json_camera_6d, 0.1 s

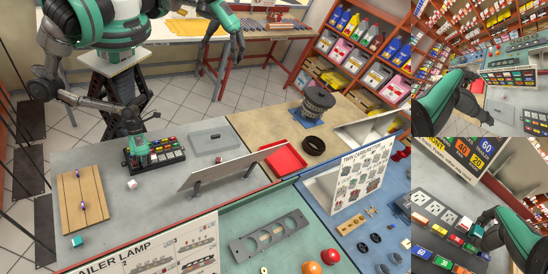R -266 100 950, -17 66 73, 46 71 -53, 25, tips 15 25 124, 24 65 125, 6 65 125, -10 43 56, -22 42 51. L 41 -255 665, -19 65 74, -86 -48 20, 96, tips 15 12 123, 21 -106 124, 4 -106 125, -13 -107 122, -28 -104 102. Base. Camera 871, 19 -65 -74
{"right": {"position": [-0.266, 0.100, 0.950], "rotation": [0.872, -0.245, 0.424, 0.458, 0.713, -0.530], "gripper": 0.025, "thumb": [0.015, 0.025, 0.124], "index": [0.024, 0.065, 0.125], "middle": [0.006, 0.065, 0.125], "ring": [-0.010, 0.043, 0.056], "little": [-0.022, 0.042, 0.051]}, "left": {"position": [0.041, -0.255, 0.665], "rotation": [-0.480, 0.594, -0.646, -0.857, -0.476, 0.199], "gripper": 0.096, "thumb": [0.015, 0.012, 0.123], "index": [0.021, -0.106, 0.124], "middle": [0.004, -0.106, 0.125], "ring": [-0.013, -0.107, 0.122], "little": [-0.028, -0.104, 0.102]}, "base": [0.000, 0.000, 0.000]}

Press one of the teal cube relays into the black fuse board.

{"right": {"position": [-0.265, 0.097, 0.948], "rotation": [0.871, -0.242, 0.428, 0.457, 0.718, -0.525], "gripper": 0.027, "thumb": [0.015, 0.024, 0.124], "index": [0.024, 0.067, 0.125], "middle": [0.006, 0.067, 0.125], "ring": [-0.011, 0.042, 0.056], "little": [-0.021, 0.041, 0.051]}, "left": {"position": [0.040, -0.256, 0.664], "rotation": [-0.480, 0.594, -0.646, -0.857, -0.476, 0.199], "gripper": 0.096, "thumb": [0.015, 0.012, 0.123], "index": [0.021, -0.106, 0.124], "middle": [0.004, -0.106, 0.125], "ring": [-0.013, -0.107, 0.122], "little": [-0.028, -0.104, 0.102]}, "base": [0.000, 0.000, 0.000]}
